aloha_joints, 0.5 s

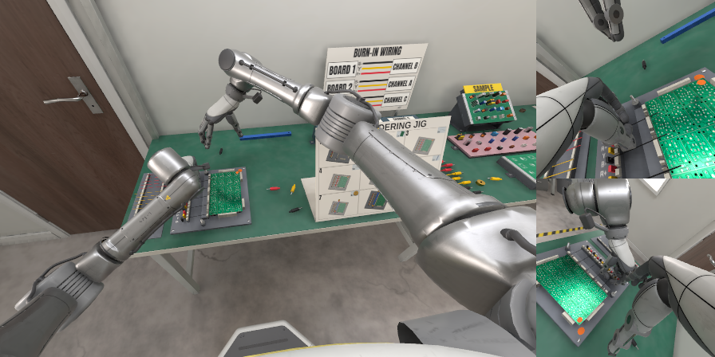R joints 79 17 -53 53 101 -80 -59, 724 55 148, -1 0 -100, -26 97 0, 104, tips 9 -10 133, 25 112 135, 7 113 135, -11 113 131. L joints 31 30 -39 107 13 -83 62, 664 169 20, 5 -9 -99, -99 -16 -3, 0, tips 18 -40 122, 19 -61 124, 7 -47 79, -11 -44 71. Torso joints 710. Base. Camera 135 -10 596, 65 -10 -75, -15 -99 0
[0.532, 0.526, -0.682, 1.871, 0.221, -1.453, 1.079, 0.00, 0.018, -0.040, 0.122, 0.019, -0.061, 0.124, 0.007, -0.047, 0.079, -0.011, -0.044, 0.071, 1.384, 0.301, -0.918, 0.918, 1.771, -1.394, -1.037, 1.00, 0.009, -0.010, 0.133, 0.025, 0.112, 0.135, 0.007, 0.113, 0.135, -0.011, 0.113, 0.131, 0.710, 0.000, 0.000, 0.000]

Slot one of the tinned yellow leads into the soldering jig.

[0.366, 0.710, -0.571, 2.054, 0.279, -1.337, 1.005, 0.00, 0.018, -0.040, 0.122, 0.019, -0.061, 0.124, 0.007, -0.047, 0.079, -0.011, -0.044, 0.071, 1.384, 0.301, -0.918, 0.918, 1.771, -1.394, -1.037, 1.00, 0.009, -0.010, 0.133, 0.025, 0.112, 0.135, 0.007, 0.113, 0.135, -0.011, 0.113, 0.131, 0.711, 0.000, 0.000, 0.000]
